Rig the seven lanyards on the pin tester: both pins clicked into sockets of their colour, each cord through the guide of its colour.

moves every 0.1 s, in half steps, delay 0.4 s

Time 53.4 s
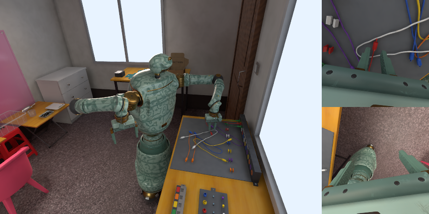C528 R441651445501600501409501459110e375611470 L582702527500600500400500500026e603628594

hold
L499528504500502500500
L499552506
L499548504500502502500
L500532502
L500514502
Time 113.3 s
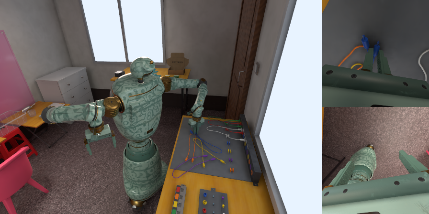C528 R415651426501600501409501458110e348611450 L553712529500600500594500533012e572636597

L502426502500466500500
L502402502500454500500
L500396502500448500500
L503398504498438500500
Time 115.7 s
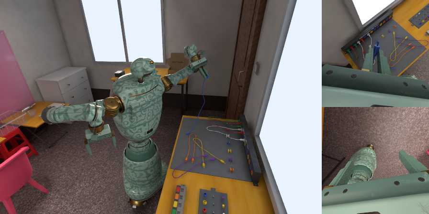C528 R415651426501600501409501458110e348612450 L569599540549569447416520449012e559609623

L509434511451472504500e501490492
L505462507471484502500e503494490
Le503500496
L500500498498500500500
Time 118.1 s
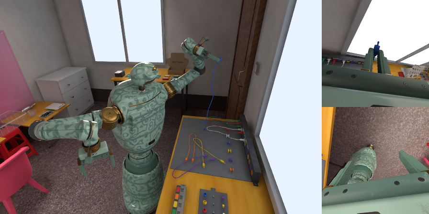C528 R421651391501600501409501458110e354612417 L578568511575533443455463419012e564602587

B518487501
B514490501
B509493500
L497498504 B504496500
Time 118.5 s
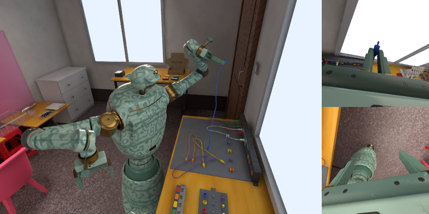C528 R423651377501600501409501457110e356612402 L580568497575533443455463419012e566602572

hold
hold
hold
hold
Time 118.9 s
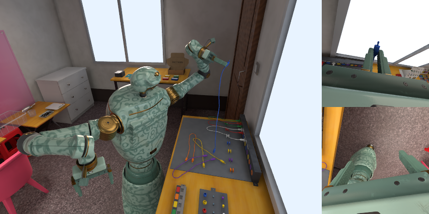C528 R425651370501600501410501457110e358612394 L581568491575533443455463419012e568602565

hold
hold
hold
hold
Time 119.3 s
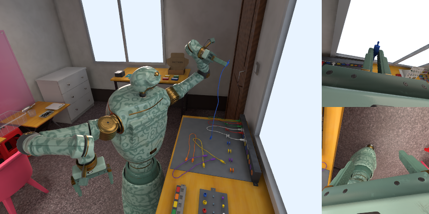C528 R425651370501600501410501457110e358612394 L581568491575533443455463419012e567602565

hold
hold
hold
L502532527507500509500
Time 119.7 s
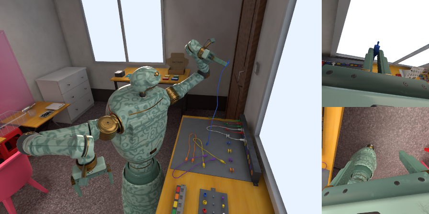C528 R424651370501600501410501457110e358612394 L581568491575533443455463419012e567602565

L507568555514500518500
L509590580519500525500
L510598590522502529500
L510608594524502533500
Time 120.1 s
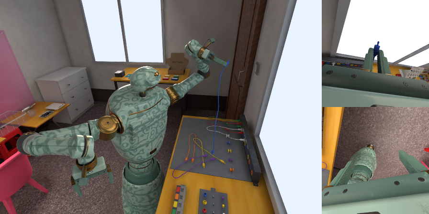C528 R424651370501600501410501457110e358612394 L581568492575534444455463418012e567602565

L511616596524500533500
Re500500500 L511620596526500534500e439574560
Re500500500 L510622592526500534500e417556566
L507624582526498532500e405540564
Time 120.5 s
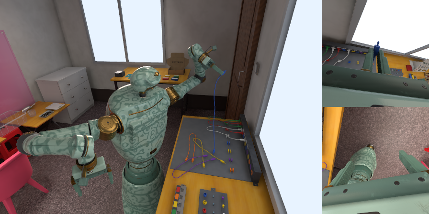C528 R424651370501600501410501457110e358612394 L583588509566555449461467414012e563615576

L505622567524498529500e408522552
L504620547523500527500e422512540
L505618525521500523500e453514522
L517622496519500521500e492514503
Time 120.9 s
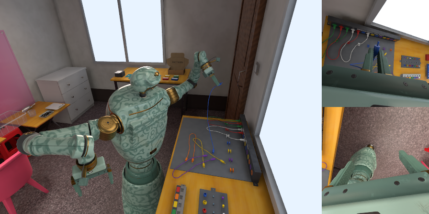C528 R425651370501600501410501457110e358612394 L585615529550577461468474409012e550631589

L533622468518500519500e528508488
L552626444518498517500e560496474
Re500500500 L566628428518498515500e584482457
L577626422517500512500e597468438
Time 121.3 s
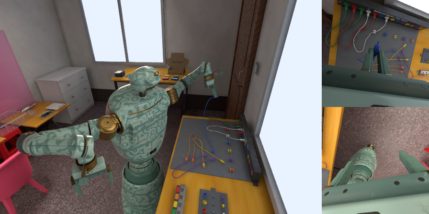C528 R424651370501600501410501457110e358611394 L587638537535590473472483406012e534635597

L583620420515500510500
L580612428511498510500
L575600439509498509500
L564584460505500507500e565484422
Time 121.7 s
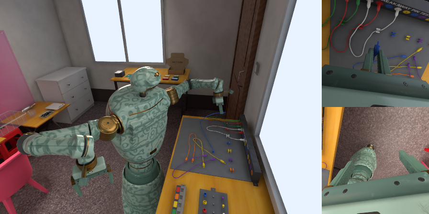C528 R425651370501600501410501457110e358612394 L599669525521597488475493403012e545634592

L554570475501500504500
L545554484499500504500
L534544488
L519522492500498500500
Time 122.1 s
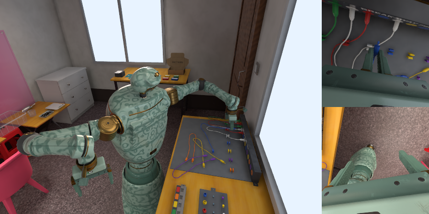C528 R425651370501600501410501457110e358612394 L615693511511599497475500403012e566628574

L507504495500498500500
hold
hold
L500498500
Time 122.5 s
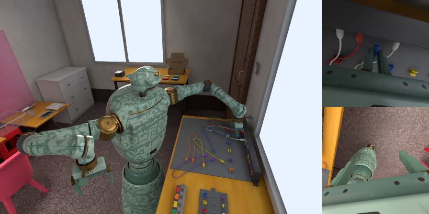C528 R425651370501600501410501457110e358612394 L624705509508600498475500403012e573627563

hold
hold
L498498500
hold
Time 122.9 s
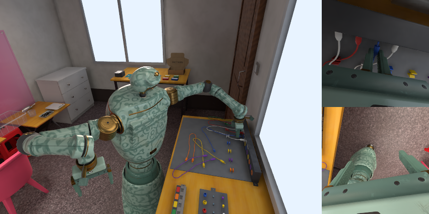C528 R425651370501600501410501457110e358612394 L624705508508600498476500403012e574628562

hold
hold
hold
hold
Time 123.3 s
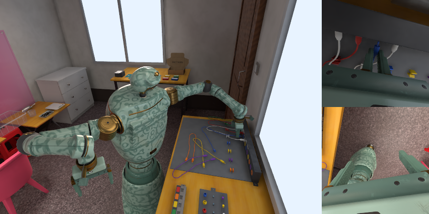C528 R425651370501600501410501457110e358612394 L624705508508600498476500403012e574628562

hold
hold
L508498499
L514500498
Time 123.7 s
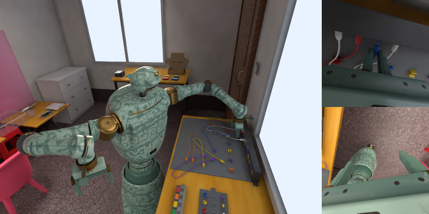C528 R425651370501600501410501457110e358612394 L624705508508600498476500403012e574628562

L516500498
L515500496500502500500
L517498494
L521498495501500496500
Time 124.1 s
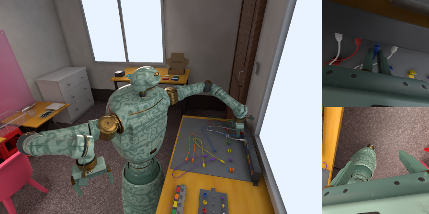C528 R424651370501600501410501457110e358612394 L625705508508600498476500403012e574628561

L525500493499500494500
L527498492497500492500
hold
L525498493
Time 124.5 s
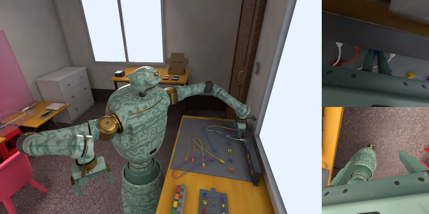C528 R424651370501600501410501457110e358612394 L628705507507600498475500403012e576628558

L519500494
hold
L515500496
L506500499498500498500
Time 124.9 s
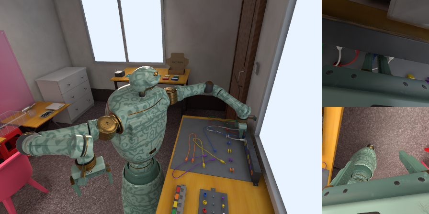C528 R424651370501600501410501457110e358612394 L630705507508600498475500403012e576628557

L498498502500500500500
hold
L498498500
L498498500
hold
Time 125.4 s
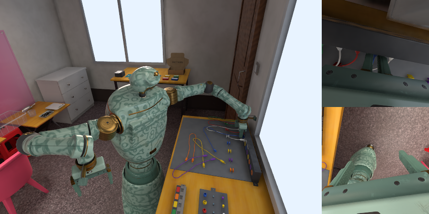C528 R424651370501600501410501457110e358612394 L630705507508600498475500403012e576628557

L498498500500500500511
hold
hold
hold
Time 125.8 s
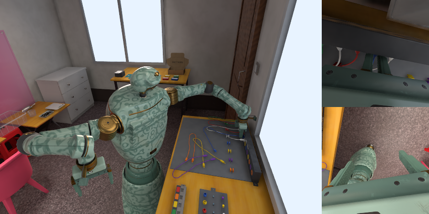C528 R425651370501600501410501457110e358612394 L630705507508600498475500403012e576628557

L500498502
L498488502
L494474497500504500503
L472460486500516502500
L443454472504534503500
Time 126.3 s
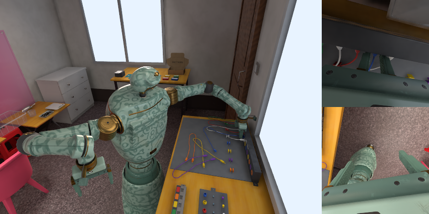C528 R424651370501600501410501457110e358612394 L629705507508600498475501403023e576628557

L417468459506556503500
L398492448505574505500
L383508442505588507500e503496494
L375512437505594507500e511494477
